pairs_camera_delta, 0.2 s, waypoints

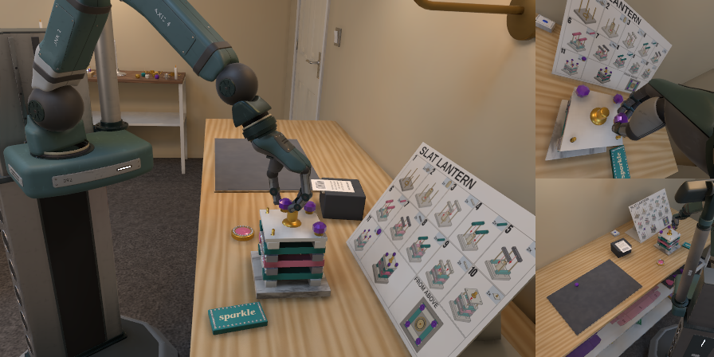R 35 43 811, -9 90 42, 90 26 -36, 18, tips 15 31 125, 21 63 125, 4 64 125. Base. Camera 545, 5 -92 -39

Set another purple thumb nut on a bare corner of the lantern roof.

position x=-20 y=+20 z=-18 rotation rx=-0.5 ry=+2.2 rz=+1.2 grip=-15 thumb thumb_x=+2 thumb_y=+17 thumb_z=-5 index index_x=-1 index_y=-11 index_z=-4 middle middle_x=+1 middle_y=-5 middle_z=-1 | base forward=+0 left=+0 turn_left=+0.0
